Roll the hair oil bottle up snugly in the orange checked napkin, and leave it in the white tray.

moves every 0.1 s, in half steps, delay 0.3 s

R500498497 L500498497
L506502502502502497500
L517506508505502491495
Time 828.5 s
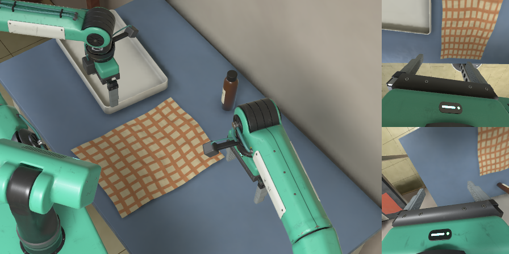C554 R541799431500600500453500588110e568755342 L457821510500600499547500412110e364762512

L533512516507504480500
L550520523510506470497
L561524529514508465500
L564524529515508464497
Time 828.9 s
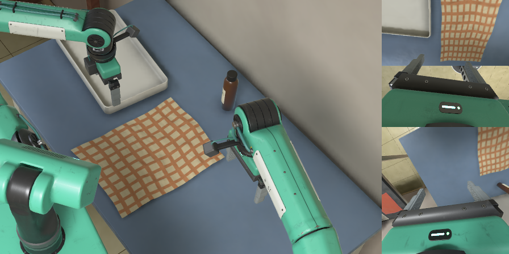C554 R541799431500600500453500588110e568755342 L460822511504600501546499411105e364763513

L565522530515508464500
L565522530514508463497
L565522530514510463500
L565520530514510463497
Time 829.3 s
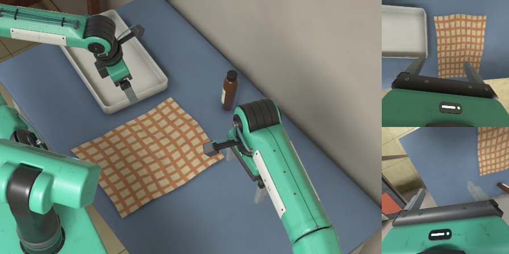C554 R541798431500600500453500588110e568755342 L473828517528596509541497409099e364766514

L565520530515508464500
L564520532516508462497
L564520532515508461500
L562518530514508463496
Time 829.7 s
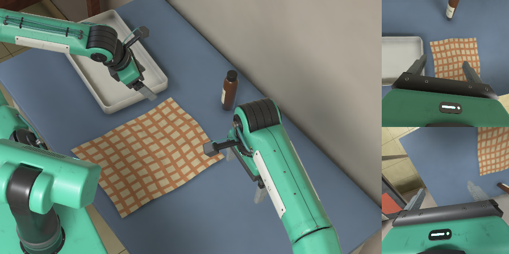C554 R541798431500600500453500588110e568755342 L487833524552584515534496406093e365770515

L565520530514508463500
L570522531515508464500
L576530529513506470500
L585536527508504476500
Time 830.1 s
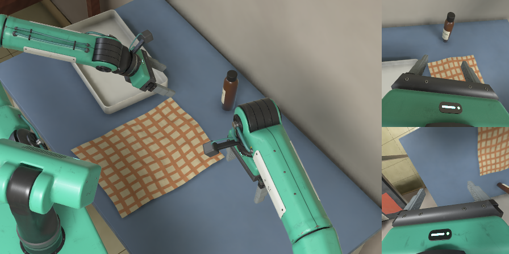C554 R541798431500600500453500588110e568755342 L500837531573566519527497404086e368777519

L580536524505502484500
L562530515
L535516507501500498500
R496498495 L513504500
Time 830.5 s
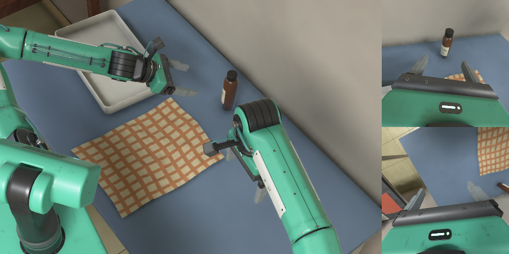C554 R541798431500600500453500588110e568755342 L517845537585548519523499403086e377794524

L501496498
hold
L500498497500500500496
L508504499
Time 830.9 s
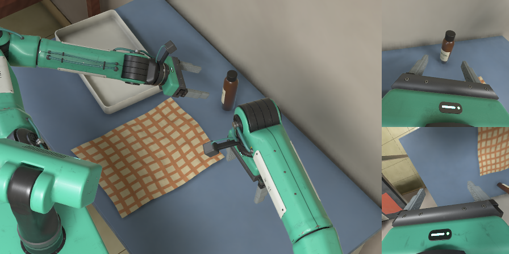C554 R541799431500600500453500588110e568755342 L524848539586547520522500403086e384804526

L520512500500500500495
L540526503
L560538508501500498494
L567542508
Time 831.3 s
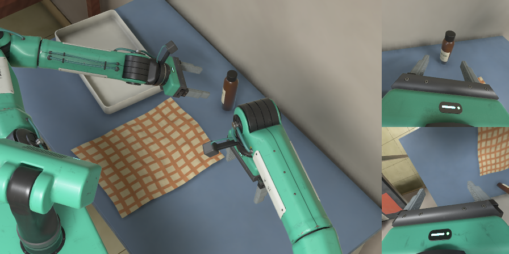C554 R540799431500600500453500588110e568755342 L525849539586547519522500402077e384805526

L558534507502500501496
L542524505
L532514504500498500500
L519510502
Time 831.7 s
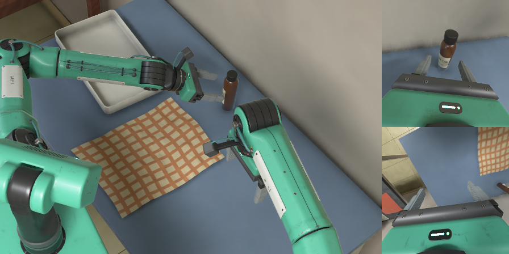C554 R541799431500600500453500588110e568755342 L537857541586547519522500402067e395816527

L507502500
hold
L500496497500500500492
hold
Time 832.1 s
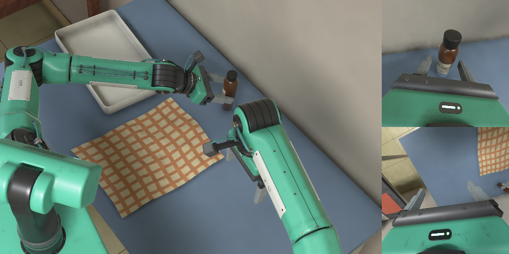C554 R541799431500600500453500588110e568755342 L543861542586547520522500403067e402822527

L500498497500500500492
L498498499501500498492
L497498498501500498492
L498496496500500500492
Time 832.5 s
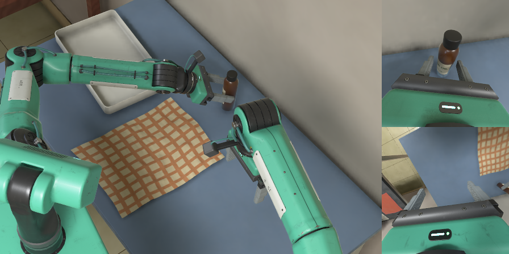C554 R540799431500600500453500588110e568755342 L543860542586547520522500403056e403822527

L500496497500500500492
L500496497500500500492
hold
hold
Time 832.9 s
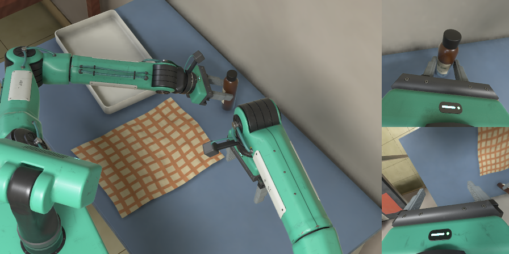C554 R540799431500600500453500588110e568755342 L543860542586547520522500403041e402822527

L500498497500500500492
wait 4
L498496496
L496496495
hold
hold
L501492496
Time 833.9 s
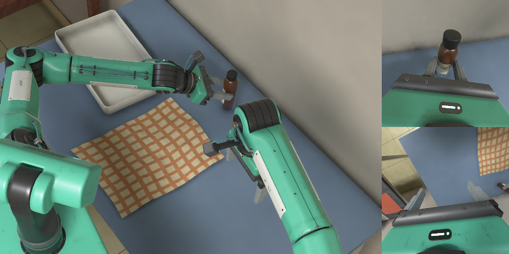C554 R541799431500600500453500588110e568755342 L543860542586547520522500403041e402822527

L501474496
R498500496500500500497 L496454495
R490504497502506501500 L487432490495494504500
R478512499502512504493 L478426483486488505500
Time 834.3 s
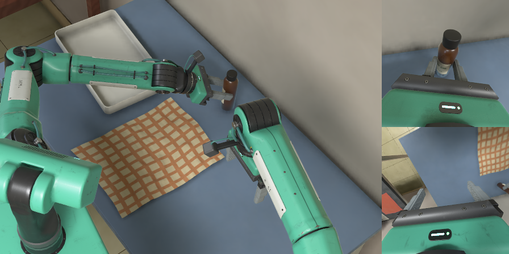C554 R541799431500600500453500588110e568755342 L543860541586547520522500403041e402822527

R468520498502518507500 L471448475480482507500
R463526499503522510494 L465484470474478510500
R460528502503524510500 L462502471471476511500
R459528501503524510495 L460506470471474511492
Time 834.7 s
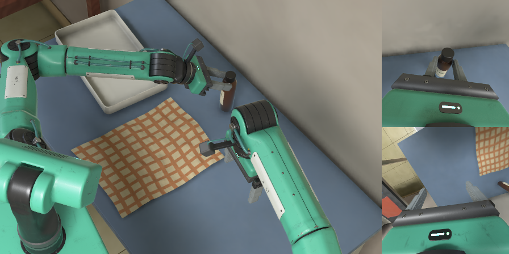C554 R538800431498600501458498591102e568756342 L540847540584550522528494404038e400817528

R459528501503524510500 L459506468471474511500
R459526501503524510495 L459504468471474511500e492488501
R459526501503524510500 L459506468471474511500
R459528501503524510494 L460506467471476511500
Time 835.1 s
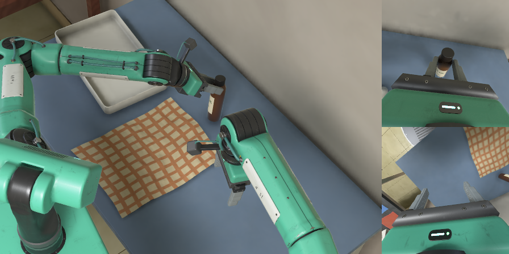C554 R530807432491600503474495596091e569759343 L532847534575562525546479414038e398815528

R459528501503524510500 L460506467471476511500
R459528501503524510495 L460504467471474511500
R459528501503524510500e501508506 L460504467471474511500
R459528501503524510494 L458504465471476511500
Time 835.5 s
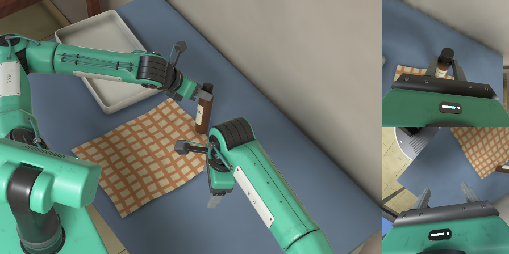C554 R522812433486599506490492599080e570761345 L525849529566571524561468428038e395813528

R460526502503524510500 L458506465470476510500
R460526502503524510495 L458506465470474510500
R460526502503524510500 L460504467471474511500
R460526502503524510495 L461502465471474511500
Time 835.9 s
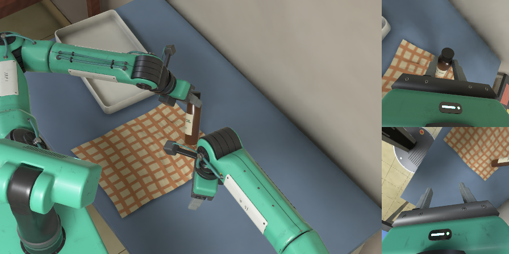C554 R513819434480597511510491599069e570763346 L515850521555582519577460451038e393811528

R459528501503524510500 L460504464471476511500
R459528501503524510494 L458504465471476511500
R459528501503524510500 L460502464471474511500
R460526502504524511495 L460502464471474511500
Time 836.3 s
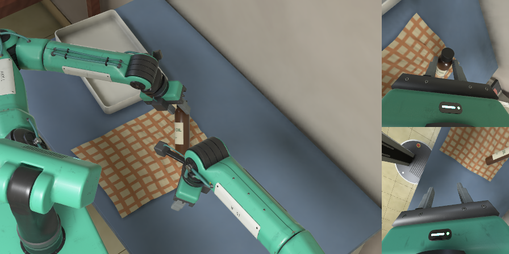C554 R505825435476596517528491595059e570765348 L507852515545589510587458475038e390808528

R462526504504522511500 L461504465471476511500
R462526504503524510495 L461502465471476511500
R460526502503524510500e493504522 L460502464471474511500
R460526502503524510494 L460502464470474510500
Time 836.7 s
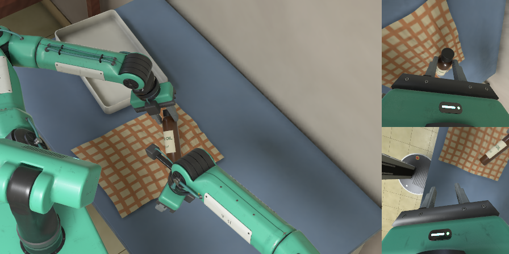C554 R496831436473593523545491589048e570768351 L498853508537593499593463500038e387805527

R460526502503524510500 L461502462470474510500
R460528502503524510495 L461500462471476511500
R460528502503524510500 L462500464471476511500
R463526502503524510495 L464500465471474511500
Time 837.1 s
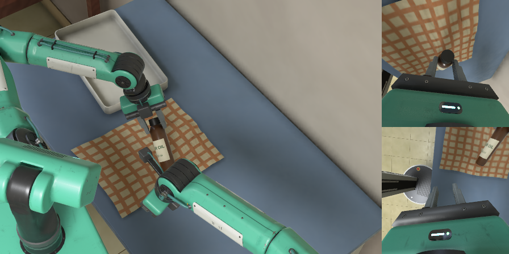C554 R488837438471591529560494579037e569769355 L490854501531594486593473525038e381799526

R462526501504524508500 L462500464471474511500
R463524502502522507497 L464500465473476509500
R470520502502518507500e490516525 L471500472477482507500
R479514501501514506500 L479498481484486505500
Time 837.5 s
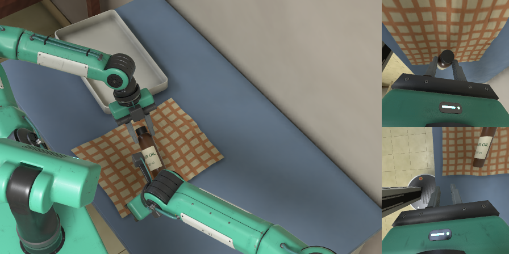C554 R480843439470588536574497568027e567772361 L482855494528592472588488546038e376791524

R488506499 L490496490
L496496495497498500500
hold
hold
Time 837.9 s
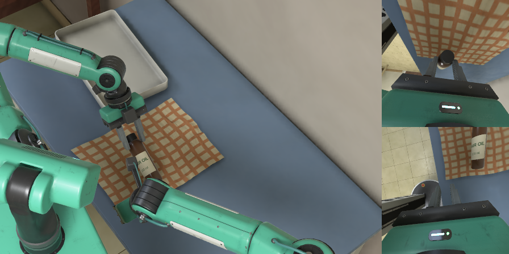C554 R475847440471587540581500558024e565776366 L477855489527588462582500558038e372784521

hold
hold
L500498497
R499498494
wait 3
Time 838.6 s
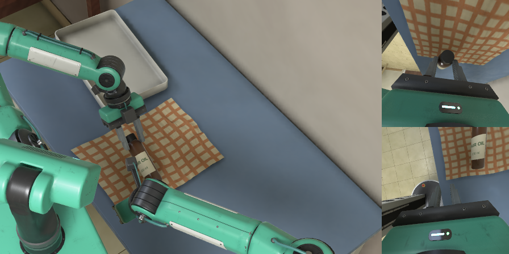C554 R475847439471587540581500558024e565776366 L477855489527588462582500558038e371783521

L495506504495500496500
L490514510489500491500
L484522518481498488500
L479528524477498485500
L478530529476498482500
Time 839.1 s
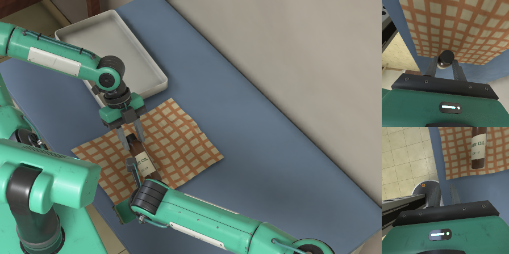C554 R475847439471587540581500558024e565776366 L476856489528587460582500558038e371783521

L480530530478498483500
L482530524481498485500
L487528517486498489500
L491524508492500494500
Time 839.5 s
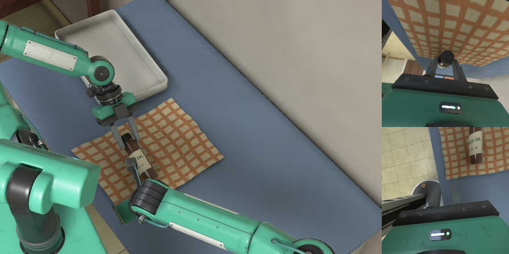C554 R475847439471587540581500558024e565776366 L473862494537577448581501559038e368777519

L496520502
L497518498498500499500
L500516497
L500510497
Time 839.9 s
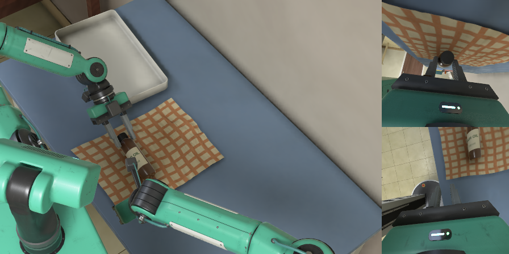C554 R475847439471587540581500558024e565776366 L470868499543567440580501559038e368779519

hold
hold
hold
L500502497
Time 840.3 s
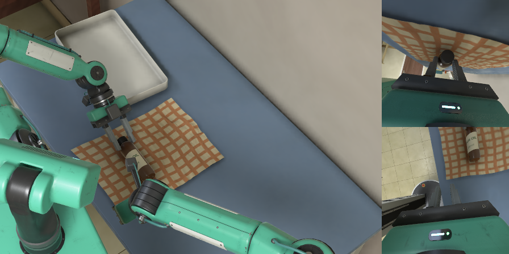C554 R475847439471587540581500558024e565776366 L470871499544566439580501559037e369781520

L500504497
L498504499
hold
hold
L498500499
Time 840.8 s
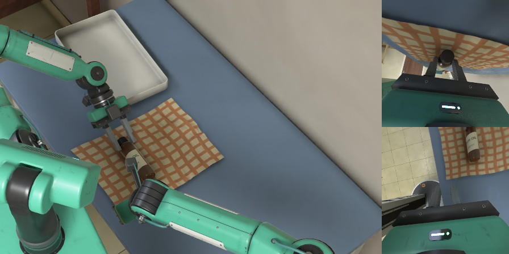C554 R475847439471587540581500558024e565776366 L470872499544566440580501559037e369781520

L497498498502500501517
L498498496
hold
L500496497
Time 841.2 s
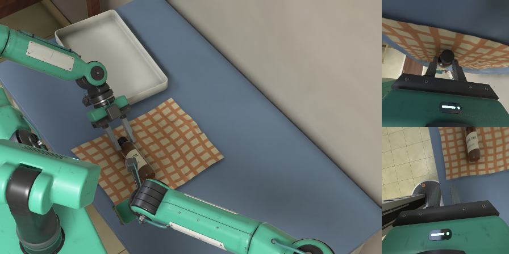C554 R475847439471587540581500558024e565776366 L470872499544566439580501559037e369781520

L498494499502500501503
R500500497 L496478502
R499502502 L491458505
R495510509502500501500 L475436503506500502500
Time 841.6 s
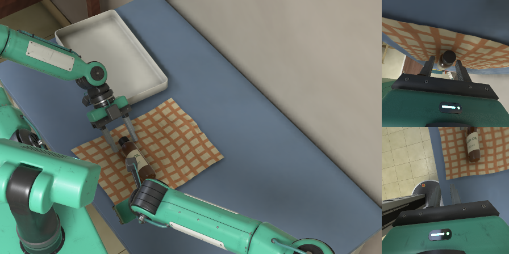C554 R475847439471587540581500558024e565776366 L470872499544567440580501559057e369781520

R491518518 L457428497512502507492
R485526529 L438446482522502514500
R480532540 L425476470527502521492
R477538550e474528550 L414498467527502521492
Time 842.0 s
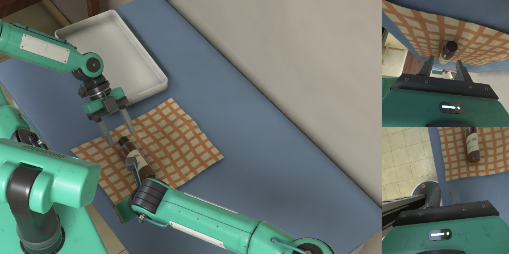C554 R474849441471586541581500558024e565777367 L466862500543569442580500559057e366775517

R476540555e470528552 L412508470524502518492
R479534544 L427516479516500512492e493452467
R485522529 L450520489506500505492
R495510514 L475516496500500500492
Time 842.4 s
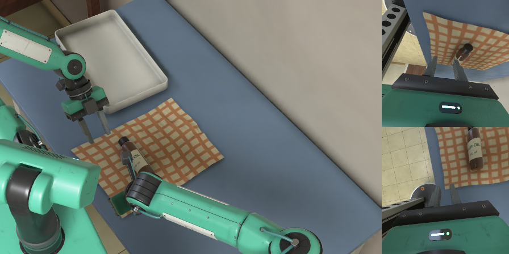C554 R470856450471587541581500558024e561783375 L450858495532584455581500558038e361755507

R498502503 L491506498500500500494
hold
hold
hold
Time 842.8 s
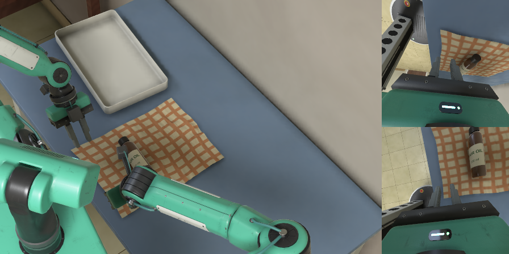C554 R468860456471587541581500558024e557787382 L441861493529587459581500558024e359748502

hold
R500516497 L498514499
R498534496 L498534499500502500500
R498554496 L498552499
R498562496e490540510 L498560499
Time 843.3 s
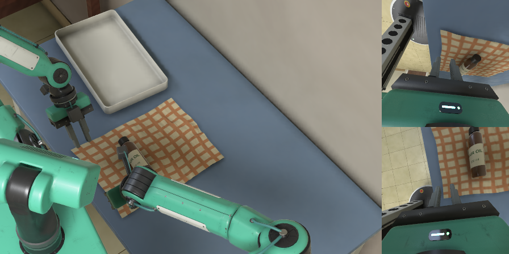C554 R468860456471586541581500558024e557787382 L441861493529587460581500558024e359748502

R498552496 L497552498
R498534496 L498534496
R498522496 L500522497500500500500
R500514497 L500514497
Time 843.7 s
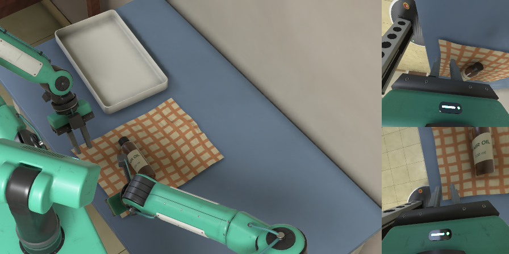C554 R468870456471587541581500558024e556794383 L441871493528587459582500558024e362754508

R500510497
hold
L500506500
hold
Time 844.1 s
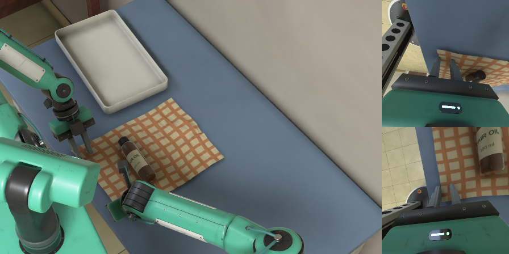C554 R467875456471586541581500558024e556797383 L441877493529586459582500557024e364758511

R500510497498500499492 L500506500500500500492
R503510500 L502508501
R504510501498500499494 L503510502
R506510502 L505510504503500500494
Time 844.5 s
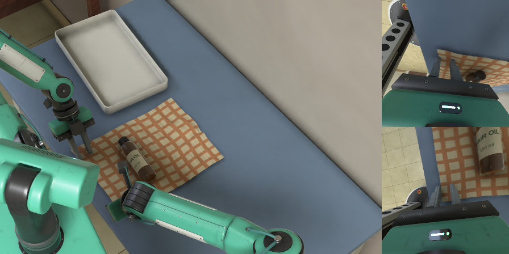C554 R467875456471586542581500558023e556798383 L441877493529586458582501557024e364758511

R508510503498502499496 L506510505
R509510505 L506510505502500501496
R509510505498500499497 L508510506
R510510503 L506510505500498500497
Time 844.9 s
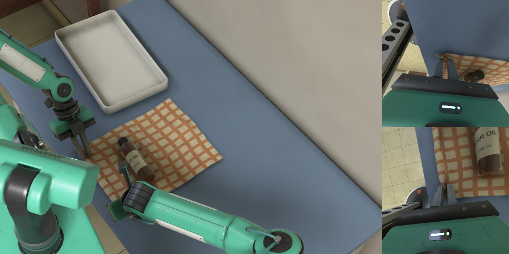C554 R468875456471586542581499558005e556798383 L441877493529586459582500557011e364759511

R510510503 L508510506
R509510502497502498500
hold
L502510501503500500497
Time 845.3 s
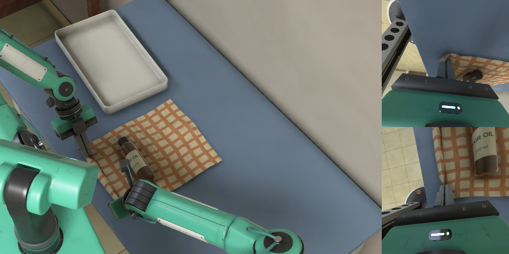C554 R469875457470586542581500558002e556797382 L443877494529586458582501558002e364760512

hold
R506506499 L503506502
R509492502497500500500 L505490504500500503500
R514472505495500504500 L510470507498500506500
R521444511491500511500 L519444512494500511500
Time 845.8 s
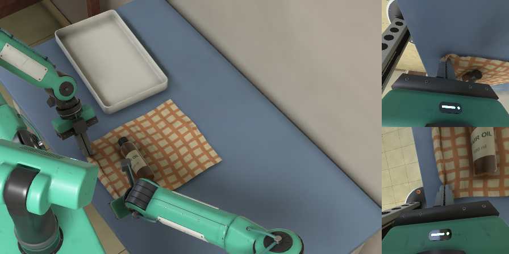C554 R469875458471586541581500558002e556797382 L443877494529586458582500558002e364760512

R531428516488500516500 L528428516491500515500
R543436526485500519500 L542434527487500520500
R556452535486500522500 L555450537483500522500
R561474542483500525500 L561472545483500522500
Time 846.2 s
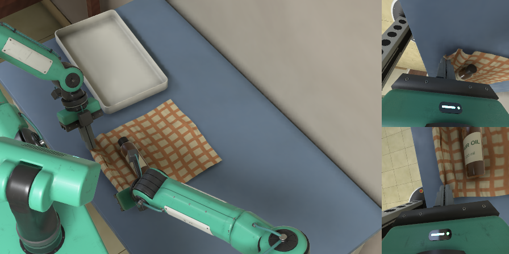C554 R473868460466586537581507558002e558793381 L446870497524586455582507557001e364759511

R561490542482500524500 L561488545485500523500
R556508538484500521500 L557504541486500522500
R550520531487500517500 L549518535485500519500
R536530522489500514500 L535530524489500514500
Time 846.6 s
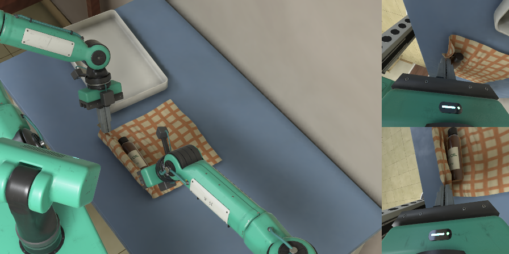C554 R484860468452583528579526556002e561794376 L458861505511583446579526556001e369769518

R525536514493500510500 L523536515495500509500
R514536505 L511534509499500504500
R507530500500502500512 L503528502500500503513
R501518498 L500516500
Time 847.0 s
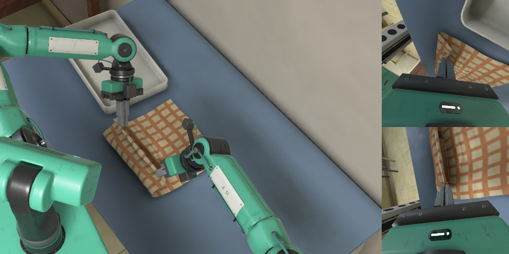C554 R494864475442579520574541553002e559805377 L467866512500578438574541552001e378797524

hold
L500498497
R500494497 L500494497501500498500
R504480498502500497500 L502482501502500497500
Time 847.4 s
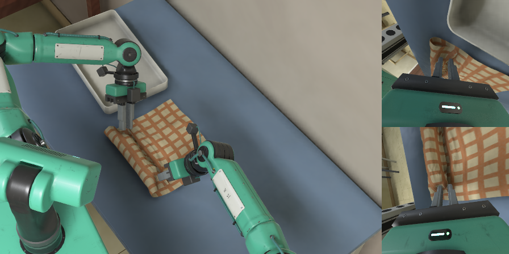C554 R495870476441578520574542552014e558810377 L469871513499578438574543552014e381804525

R511464499506500492505 L506464505506500492507
R519448495510500487500 L510450503512502491500
R523440483511500486503 L513448493517502491516
R525450461512500484500 L514466473528504494500
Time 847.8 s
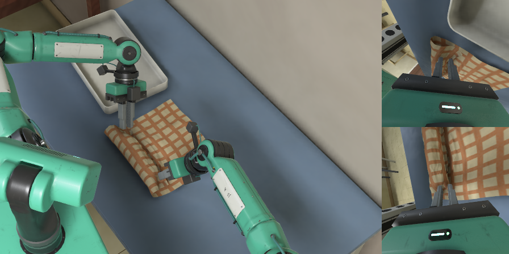C554 R496867476443579521575541553014e558809377 L469869514500579439574541553014e381803525

R524466443511500483503 L512490451534504498509
R524474433511500483500 L514502440534506501500
R524474435512500484500 L514504440534506501509
R524476435512498484500 L512504441536506502500
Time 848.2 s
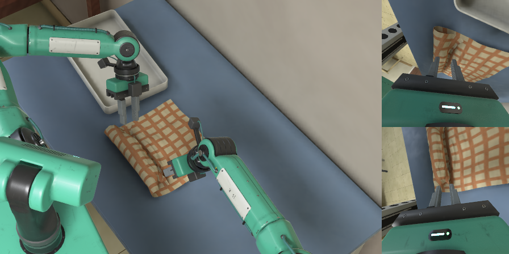C554 R501857471452583527579528555025e563799372 L472861511504587452578528556038e378797525

R523478434512498484505e522454441 L511502440536506502509
R522476436511500483500e519454439 L512502441536504502500
R520476437509500485500e515462441 L513500444534504501504e555568507
R515482451509500489500e510474455 L510500457526504502500
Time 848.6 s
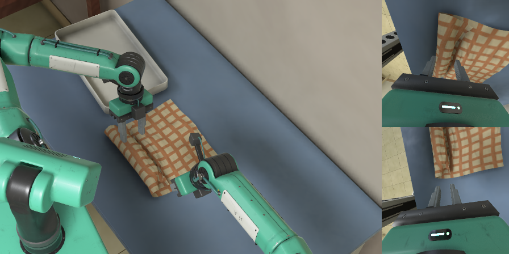C554 R506852458462586534581513557030e570790359 L475862499501597475580514559056e381801525

R513484467506500492500e506480469 L508496470517504501500
R505496481 L501502483508502499500
L499500494503500500500
L498498499
